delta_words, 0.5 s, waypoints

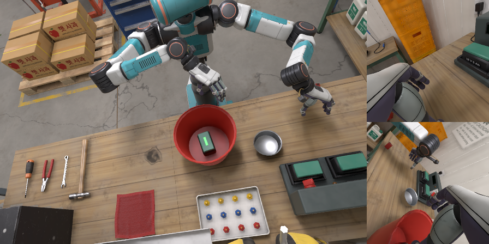R -49 738 460, -2 92 -38, 93 -13 -35, 76, tips 15 2 122, 21 93 122, 4 93 123, -13 94 120, -28 93 103. L 357 892 409, 1 95 -32, -100 0 0, 73, tips 15 -1 122, 21 -90 122, 4 -87 123, -13 -87 120, -27 -87 105. Camera 1001, -20 89 42, 98 22 0

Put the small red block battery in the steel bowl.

R right 1 away 1 tipaway 0 open 1t500500500i500501500m500501500r500500500l500500500 L right 45 down 13 away 117 tipaway 5 cw 4 close 32t500482500i500516500m500514500r500514500l500511503
